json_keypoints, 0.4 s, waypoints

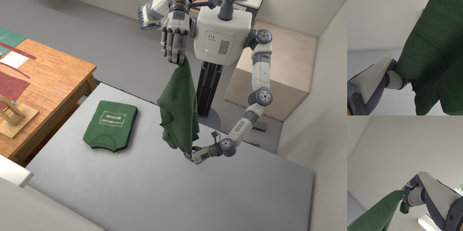R 681 -105 841, 57 10 -82, 80 15 58, 1, tips 14 36 125, 21 52 126, 3 53 127, -13 48 122, -28 49 109. L 703 -29 252, -34 -75 -57, -91 42 0, 0, tips 15 -40 125, 22 -51 126, 5 -49 126, -12 -46 122, -28 -49 109. Base. Camera 1175 -4 1299, -53 -12 -84, -27 96 4
{"right": {"points": [613.3, -117.1, 939.5, 672.9, -106.7, 835.3, 690.0, -103.5, 847.6], "thumb": [13.7, 35.9, 124.7], "index": [21.5, 51.7, 126.1], "middle": [2.5, 52.8, 126.6], "ring": [-12.6, 47.5, 122.2], "little": [-27.5, 49.0, 109.2]}, "left": {"points": [743.9, 60.0, 320.9, 694.0, -25.3, 252.1, 712.2, -33.6, 252.1], "thumb": [15.3, -39.5, 124.7], "index": [22.0, -50.8, 125.9], "middle": [4.8, -48.6, 126.5], "ring": [-12.3, -46.5, 121.8], "little": [-27.5, -49.1, 109.2]}, "base": [0.0, 0.0, 0.000]}

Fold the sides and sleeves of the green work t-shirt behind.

{"right": {"points": [609.2, -121.1, 933.0, 668.2, -110.0, 828.6, 684.3, -107.0, 839.9], "thumb": [20.7, 79.1, 100.6], "index": [18.3, 26.2, 113.2], "middle": [4.8, 38.5, 119.1], "ring": [-12.5, 47.0, 122.0], "little": [-27.4, 49.0, 109.2]}, "left": {"points": [743.3, 83.2, 329.5, 696.0, -0.6, 257.2, 714.3, -8.7, 257.3], "thumb": [21.1, -81.1, 100.4], "index": [18.0, -25.3, 112.7], "middle": [5.0, -34.8, 118.7], "ring": [-12.3, -46.4, 121.8]}, "base": [0.0, -0.1, 0.000]}
